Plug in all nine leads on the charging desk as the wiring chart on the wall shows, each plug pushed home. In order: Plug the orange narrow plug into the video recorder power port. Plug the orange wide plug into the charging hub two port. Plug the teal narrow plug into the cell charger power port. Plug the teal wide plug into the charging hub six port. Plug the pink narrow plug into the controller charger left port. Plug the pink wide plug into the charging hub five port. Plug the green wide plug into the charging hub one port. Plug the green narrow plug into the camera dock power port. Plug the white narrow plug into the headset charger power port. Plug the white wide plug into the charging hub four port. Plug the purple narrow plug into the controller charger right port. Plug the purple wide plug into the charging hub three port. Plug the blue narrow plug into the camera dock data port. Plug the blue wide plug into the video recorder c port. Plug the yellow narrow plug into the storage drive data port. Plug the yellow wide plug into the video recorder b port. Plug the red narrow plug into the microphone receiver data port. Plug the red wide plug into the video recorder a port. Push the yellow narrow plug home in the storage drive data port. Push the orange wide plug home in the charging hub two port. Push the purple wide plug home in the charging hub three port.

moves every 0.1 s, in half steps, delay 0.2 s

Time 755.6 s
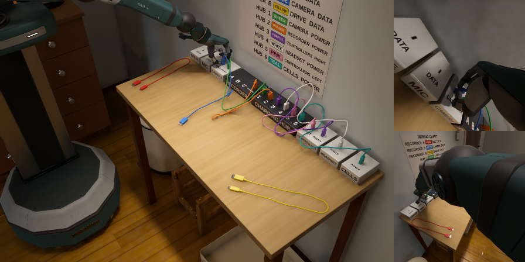C543 R517711575523594473585495553003t515534606i518558608m506546562e404622559

R494492509500498500500t501494499i499509499m500498509
R491486512t501491500i499510500m500500507
R493474513500498500500t500493501m500500507
R493460511
R494444507500498500500t500499500i499500500
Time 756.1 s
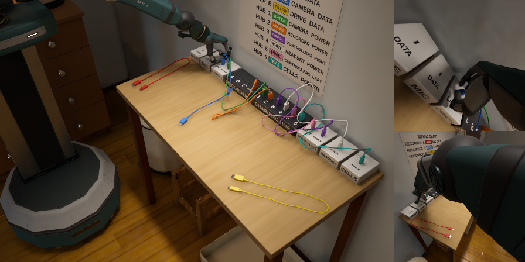C543 R515709577523594473584495554012t517528606i517567608m506544571e404616560

R493438502498498501500i500499500
R485446494491492510500
R475458485483486520500
R468470478479482526500
R463480474479480526500
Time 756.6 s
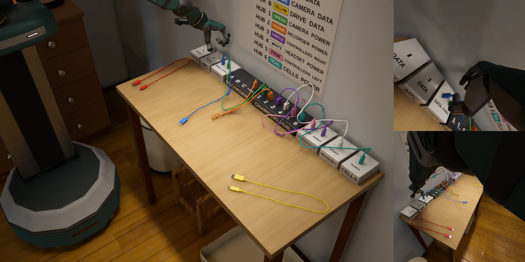C543 R512695577520593470582501558015t517526606i517568608m506544574e403602560

R461490474481480526500
R459496473483478527500
R460500471483478527500
R457504473485478527500
R456508477487476528500
